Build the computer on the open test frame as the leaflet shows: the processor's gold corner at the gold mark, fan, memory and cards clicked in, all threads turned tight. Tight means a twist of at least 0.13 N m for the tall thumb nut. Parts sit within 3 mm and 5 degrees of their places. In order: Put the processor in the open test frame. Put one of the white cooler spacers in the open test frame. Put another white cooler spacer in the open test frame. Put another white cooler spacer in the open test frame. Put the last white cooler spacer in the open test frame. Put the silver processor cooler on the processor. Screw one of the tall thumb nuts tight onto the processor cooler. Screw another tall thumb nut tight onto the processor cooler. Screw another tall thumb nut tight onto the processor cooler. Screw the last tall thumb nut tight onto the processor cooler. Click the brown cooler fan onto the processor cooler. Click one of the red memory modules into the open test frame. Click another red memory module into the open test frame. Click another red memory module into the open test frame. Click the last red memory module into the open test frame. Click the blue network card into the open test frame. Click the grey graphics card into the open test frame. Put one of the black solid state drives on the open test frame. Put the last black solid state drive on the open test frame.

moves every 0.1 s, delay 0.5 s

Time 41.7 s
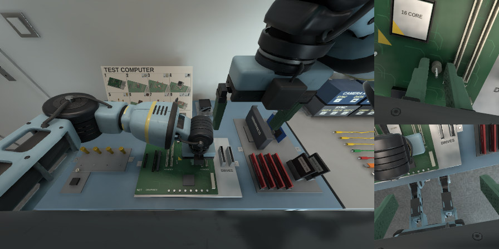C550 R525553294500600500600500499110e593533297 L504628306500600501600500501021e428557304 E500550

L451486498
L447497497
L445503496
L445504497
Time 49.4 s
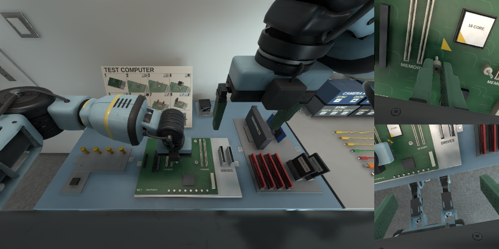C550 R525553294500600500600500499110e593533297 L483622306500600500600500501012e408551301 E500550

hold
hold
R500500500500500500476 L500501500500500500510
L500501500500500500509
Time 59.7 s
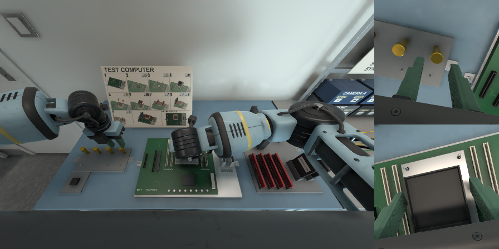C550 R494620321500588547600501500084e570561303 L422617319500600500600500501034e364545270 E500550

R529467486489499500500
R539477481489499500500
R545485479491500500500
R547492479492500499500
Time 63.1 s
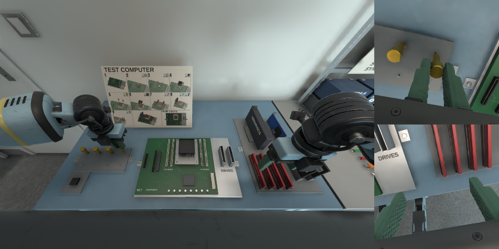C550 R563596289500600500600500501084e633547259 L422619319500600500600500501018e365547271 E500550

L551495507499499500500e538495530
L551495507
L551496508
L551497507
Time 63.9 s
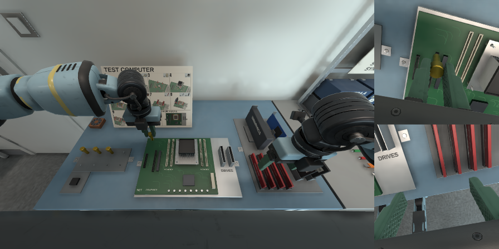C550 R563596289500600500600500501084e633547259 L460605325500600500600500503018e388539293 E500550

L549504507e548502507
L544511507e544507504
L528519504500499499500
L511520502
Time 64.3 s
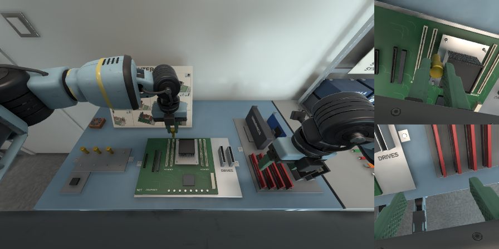C550 R563596289500600500600500501084e633547259 L482603329499600500600501504018e408540301 E500550

L502513501
hold
L500500500
hold
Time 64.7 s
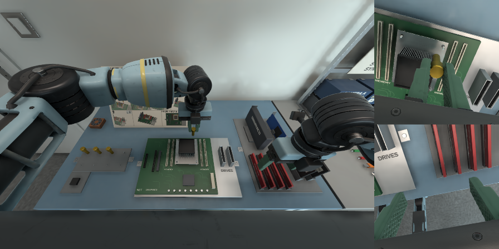C550 R562597289500600500600500501084e633547259 L502606332499600500600501504018e429541305 E500550

hold
hold
L499504500
L500509501
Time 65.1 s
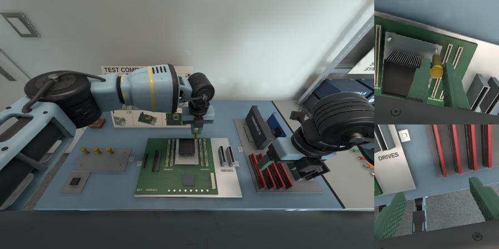C550 R563597289500600500600500501084e633547259 L503611332500600500600500505018e432544305 E500550

L500510501
L500509501
L500508500
L500508500
L500507500
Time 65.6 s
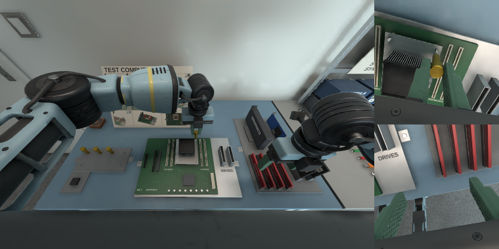C550 R563597289500600500600500501084e633547259 L503612332500600500600500505018e432545305 E500550

L500506500500504500500
L500504500501523500500
L500502500501540500500
L500502501500531500500
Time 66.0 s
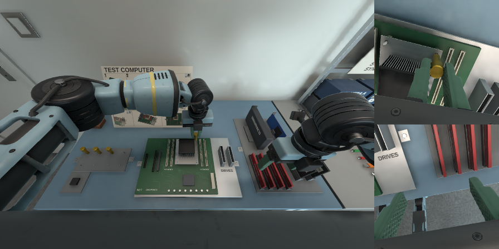C550 R563597289500600500600500501084e633547259 L503616332500600500600500505018e432547305 E500550

L500502500500513500500
hold
hold
L496502496500500500510
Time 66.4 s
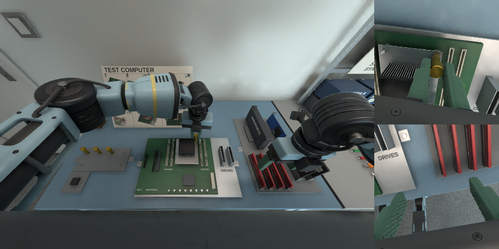C550 R563597289500600500600500501084e633547259 L503618332500600500598500482018e432548305 E500550

L493502492500500500504
L497501491
L506499494
L510499507
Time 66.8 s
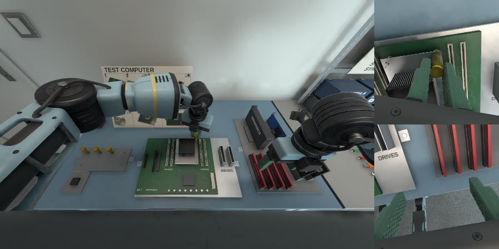C550 R563597289500600500600500501084e633547259 L503618332500600500593500463018e432548305 E500550

L511500519
L505500518
L495500508
L488500492
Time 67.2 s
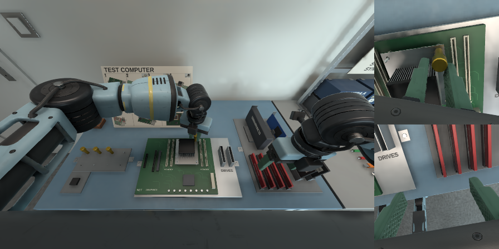C550 R563597289500600500600500501084e633547259 L502618329500600500593500463022e430548305 E500550

L488500480
L495500483
L504500493
L511500508
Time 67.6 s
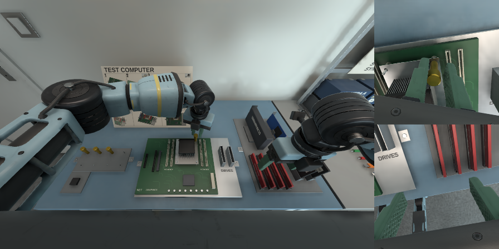C550 R562597289500600500600500501084e633547259 L504618335500600500593500463022e435549305 E500550

L511500519
L504500517
L495500508
L489500493
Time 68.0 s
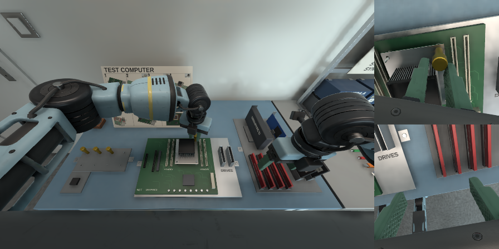C550 R563597289500600500600500501084e633547259 L502618329501600501593500463022e430549305 E500550

L488500481e484494501
L494500482
L504500492
L511500508
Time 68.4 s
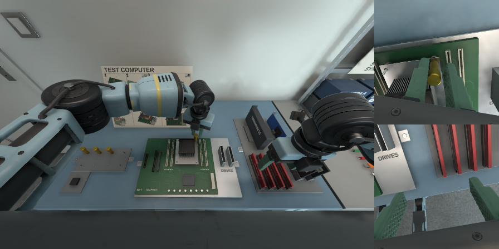C550 R562597289500600500600500501084e633547259 L504618335500600500593500463022e435549305 E500550

L511500519
L504499517
L495499508
L489500493
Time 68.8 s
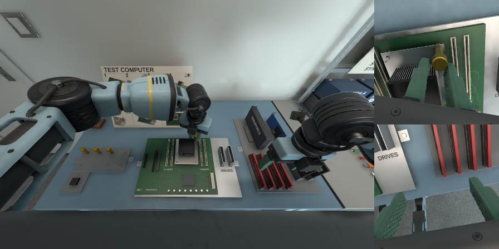C550 R563596289500600500600500501084e633547259 L502618329500600500593500463022e430548305 E500550

L488500481
L495500483
L504500493
L511500508
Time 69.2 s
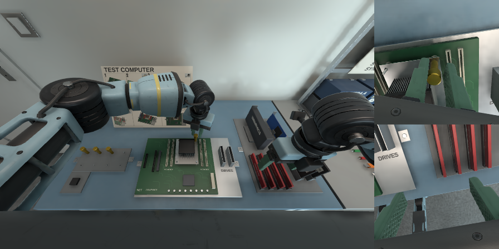C550 R563597289500600500600500501084e633547259 L504618334499600500593500463022e435548305 E500550

L511500519
L504500517
L495500507
L488500492
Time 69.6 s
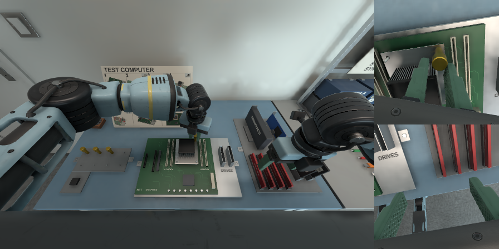C550 R563596289500600500600500501084e633547259 L502618329501600500593500463022e430548305 E500550

L488500481
L495500483
L504500492
L511500507
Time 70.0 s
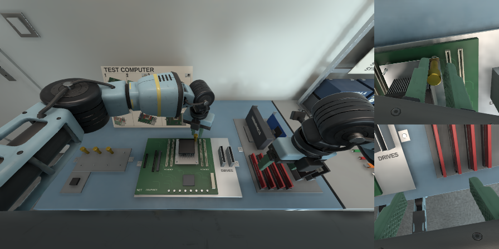C550 R562597289500600500600500501084e633547259 L504618335500600500593500463022e435548305 E500550

L511500519
L505500518
L495500508
L488500492
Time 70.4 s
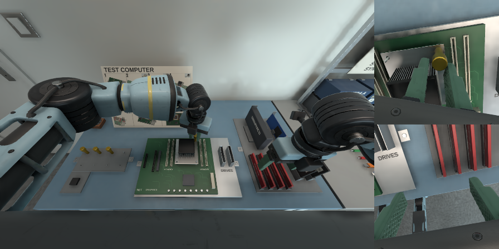C550 R562596289500600500600500501084e633547259 L502618329501600500593500463022e430548305 E500550

L488500481
L495500483
L504500492
L511500507
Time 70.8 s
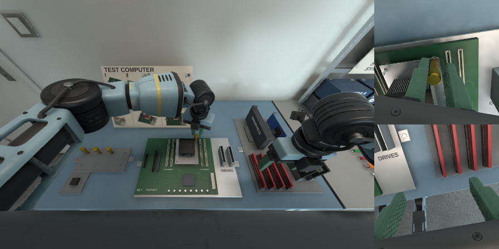C550 R562597289500600500600500501084e633547259 L504618335500600500593500463022e435549305 E500550

L511500519
L505500518
L495500508
L488500492
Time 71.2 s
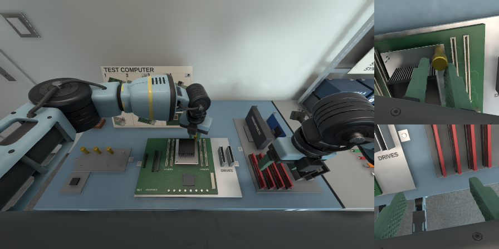C550 R563596289500600500600500501084e633547259 L502618329501600500593500463022e430548305 E500550

L488500481
L495500483
L504500492
L511500507
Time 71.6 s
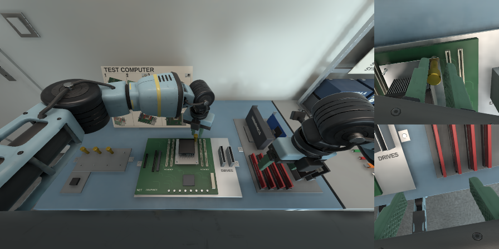C550 R562597289500600500600500501084e633547259 L504618335500600500593500463022e435549305 E500550

L512500519
L507500517
L501500507
L496500496
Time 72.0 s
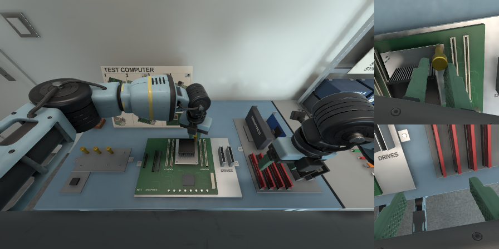C550 R562596289500600500600500501084e633547259 L502618329501600500593500463022e430548305 E500550

L494500490
L496500492
hold
hold
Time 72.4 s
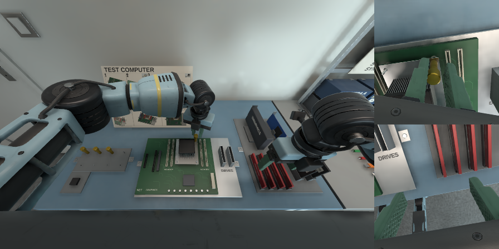C550 R562597289500600500600500501084e633547259 L505618335500600500593500463022e435549305 E500550

hold
L500500500500500500479
hold
hold
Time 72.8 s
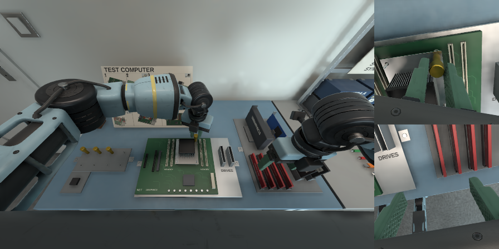C550 R563596289500600500600500501084e633547259 L503618332500600500593500463022e432549305 E500550

hold
L500500500500501500500
L500500500500510500500
L500500500500519500500
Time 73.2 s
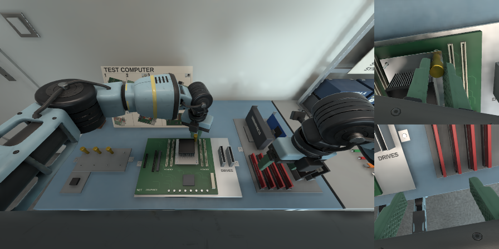C550 R563596289500600500600500501084e633547259 L503618332500600500593500463018e432549305 E500550

L500500500500515500500e501496500
hold
hold
hold
L500500500500508500500
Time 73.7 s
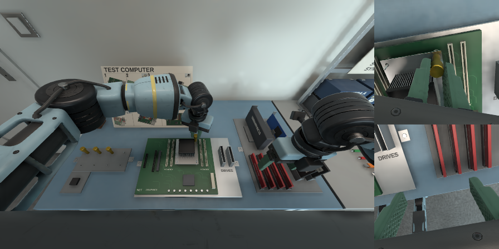C550 R563596289500600500600500501084e633547259 L503618332500600500591500458018e432549305 E500550

L500500500500516500500
L500500500500512500500
hold
hold
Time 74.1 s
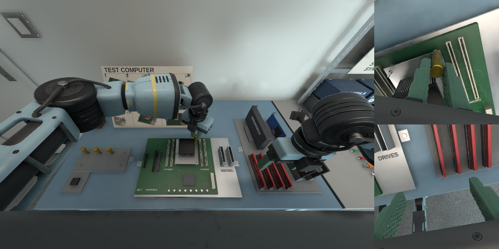C550 R563597289500600500600500501084e633547259 L503618332500600500584500446018e432548305 E500550

L500500500500500500510
L500500500500500500503
L500500500500497500500
L500500500500481500500
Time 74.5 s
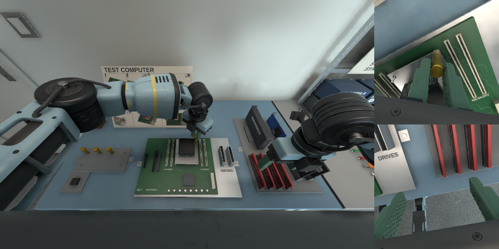C550 R563597289500600500600500501084e633547259 L503618332500600500575500434018e432548305 E500550

L500500500500467500500
L499500500500474500500
L499500500500490500500
hold
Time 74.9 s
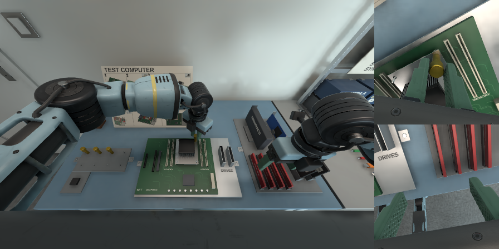C550 R563597289500600500600500501084e633547259 L503618332500600500575500434021e432548305 E500550

hold
L496500496
L494500493
L498500492
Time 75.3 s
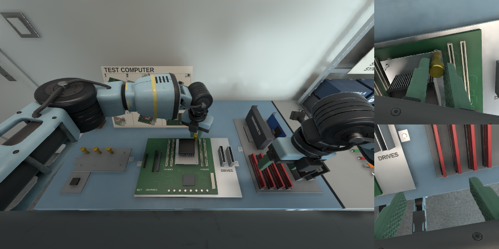C550 R563597289500600500600500501084e633547259 L503618332500600500592500460021e432548305 E500550

L504500495
L510500507
L512500519
L505500517
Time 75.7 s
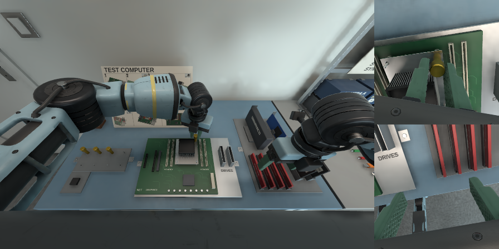C550 R562597289500600500600500501084e633547259 L502618331500600500593500463021e431548305 E500550

L496499508
L489500493
L488500481
L494500482
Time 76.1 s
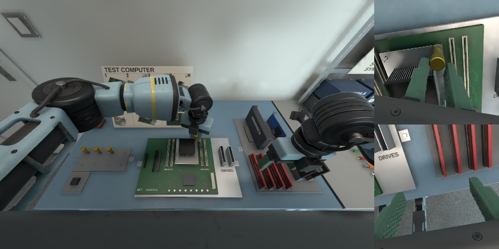C550 R563597289500600500600500501084e633547259 L503618331500600500593501464022e433548305 E500550

L504500492
L511500508
L512500519
L508500516
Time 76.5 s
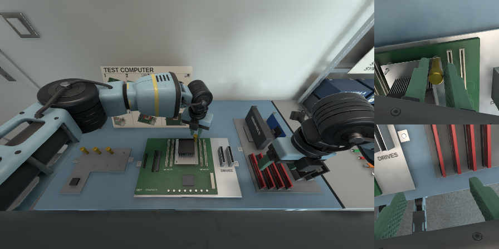C550 R562597289500600500600500501084e632547259 L503618333501600500593500463022e432548305 E500550

L501500507
L497500497
L494500490
L496500492
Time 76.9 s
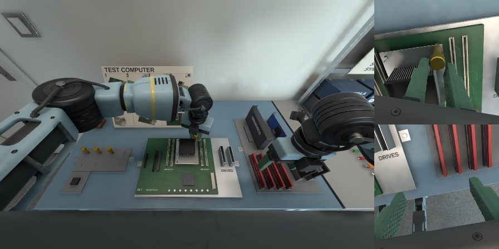C550 R563597289500600500600500501084e633547259 L503618329500600500593500464022e433548305 E500550

hold
hold
L500500500500500500479
hold
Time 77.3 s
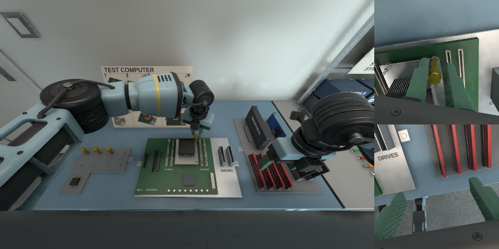C550 R562597289500600500600500501084e633547259 L504618334500600500593500463021e434549305 E500550

hold
hold
L500500500500502500500
L500500500500510500500
L500500500500518500500
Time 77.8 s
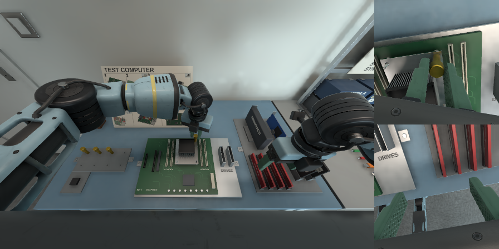C550 R562597289500600500600500501084e633547259 L503618332500600500593500463021e432549305 E500550

L500500500500515500500
hold
hold
hold
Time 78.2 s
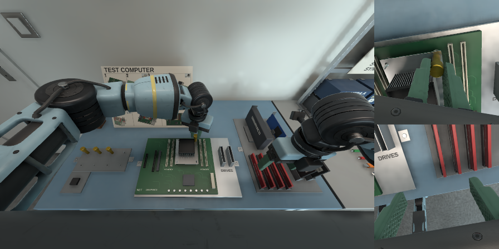C550 R563597289500600500600500501084e633547259 L503618332500600500592500461018e432549305 E500550

L500500500500509500500
L500500500500516500500
L499500500500512500500
hold
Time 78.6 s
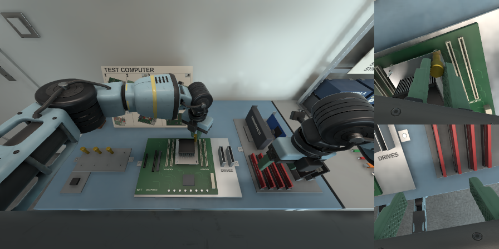C550 R563597289500600500600500501084e633547259 L503618332500600500584500446018e432549305 E500550

hold
L500500500500509500500
L500500500500517500500
L500500500500513500500
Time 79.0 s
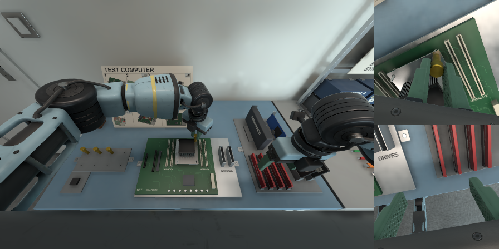C550 R563597289500600500600500501084e633547259 L503618332500600500576500435018e432549305 E500550

hold
hold
L500500501500500500510
L500500501500500500508
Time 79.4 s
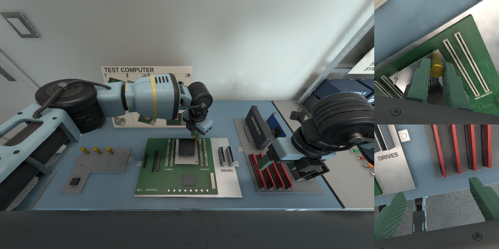C550 R562597289500600500600500501084e633547259 L503618332500600500570500428018e432549305 E500550

hold
hold
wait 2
L500498499
L499487499500499500500
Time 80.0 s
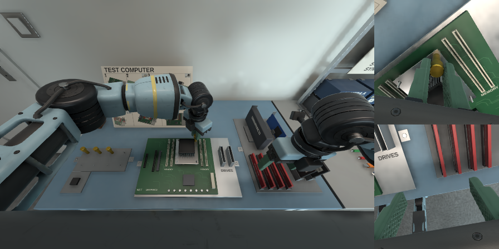C550 R563597289500600500600500501084e633547259 L503618332500600500564500423018e432549305 E500550

L496476499500497500500
L482475498500492500500e480481500
L465481496500487500500
L453491494500485500500
